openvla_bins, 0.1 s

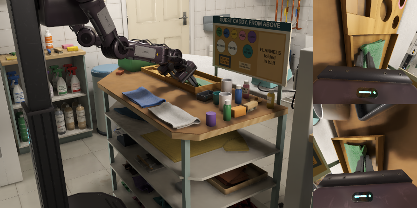R 199 -101 1698, 56 63 53, -68 72 -14, 5. L 115 -149 1846, 57 63 53, 67 -72 14, 9. Base. Camera 528, -4 -94 -34

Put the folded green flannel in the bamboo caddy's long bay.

129 127 128 128 128 128 41 129 127 128 128 128 128 43 128 128 128
